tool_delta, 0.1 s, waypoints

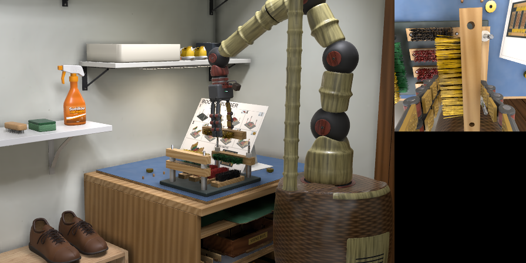R 103 336 2013, 8 99 -7, 68 0 74, 62. Base. Camera 541, 0 17 99, 100 -1 0

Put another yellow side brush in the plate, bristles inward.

R493504497500499502490 B500500500
